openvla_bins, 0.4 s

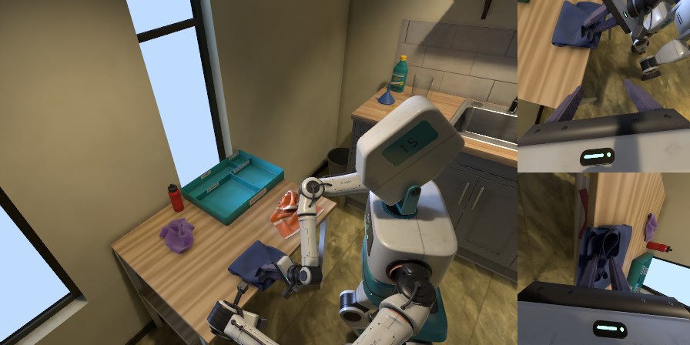R 36 400 1266, -54 20 82, -52 -84 -14, 26. L -35 473 1017, 22 42 88, 94 16 -31, 100. Base. Camera 1132, -7 -78 -62

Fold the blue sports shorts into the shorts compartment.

138 129 118 128 128 128 52 128 128 128 128 128 128 200 128 128 128
